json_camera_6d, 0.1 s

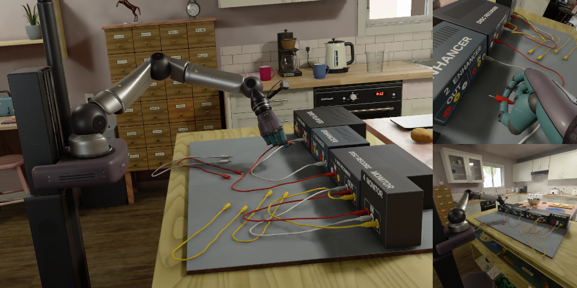R 233 10 1592, 46 83 30, 1 33 -94, 1, tips 17 35 106, 19 55 108, 7 45 63, -10 43 56, -22 42 51. Base. Camera 547, -8 -96 -28
{"arm": {"position": [0.233, 0.010, 1.592], "rotation": [0.886, -0.441, -0.146, 0.011, 0.334, -0.942], "gripper": 0.001, "thumb": [0.017, 0.035, 0.106], "index": [0.019, 0.055, 0.108], "middle": [0.007, 0.045, 0.063], "ring": [-0.010, 0.043, 0.056], "little": [-0.022, 0.042, 0.051]}, "base": [0.000, 0.000, 0.000]}

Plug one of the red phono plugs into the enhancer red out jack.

{"arm": {"position": [0.270, 0.004, 1.635], "rotation": [0.889, -0.431, -0.153, 0.013, 0.358, -0.933], "gripper": 0.000, "thumb": [0.019, 0.050, 0.098], "index": [0.022, 0.040, 0.098], "middle": [0.007, 0.045, 0.063], "ring": [-0.010, 0.043, 0.056], "little": [-0.021, 0.041, 0.051]}, "base": [0.000, 0.000, 0.000]}
